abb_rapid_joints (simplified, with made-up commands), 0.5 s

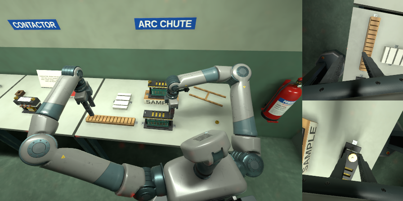R joints 123 16 -96 108 -59 84 4, 466 10 150, 0 0 -100, -100 9 0, 35. L joints -17 128 34 90 126 -101 -70, 498 483 278, 0 0 -100, 100 0 0, 60. Torso joints 566. Base. Camera -109 203 923, 68 -8 -73, -18 -98 -6
T_ROB_R: MoveAbsJ [123.1,16.2,-96.0,108.2,-59.1,84.1,3.9], v10, fine, tool0;
T_ROB_R: g_MoveTo 35.4;
T_ROB_L: MoveAbsJ [-17.1,127.6,34.2,89.5,126.1,-100.7,-70.2], v10, fine, tool0;
T_ROB_L: g_MoveTo 59.9;
Set_torso [566.1];
Set_base [0.0,0.0,0.0];

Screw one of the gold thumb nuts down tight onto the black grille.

T_ROB_R: MoveAbsJ [113.8,16.2,-84.7,108.1,-64.8,93.8,-61.1], v100, fine, tool0;
